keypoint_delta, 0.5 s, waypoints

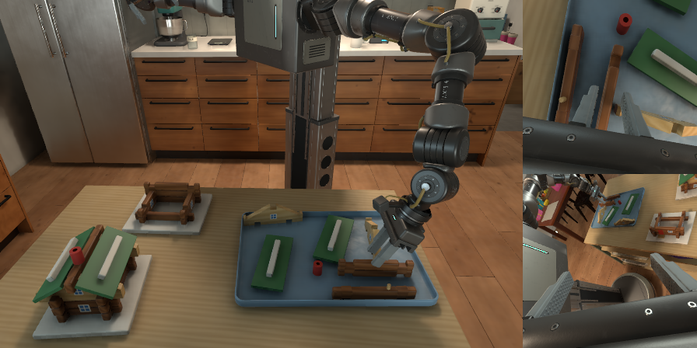R -327 118 1239, 58 59 -55, -81 38 -45, 110. L 250 572 603, -43 90 2, 4 0 100, 33. Base. Camera 639, -1 51 86, 100 2 0

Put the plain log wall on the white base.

R500500499500500502500500501 L492528501501501500501501500 B500500500
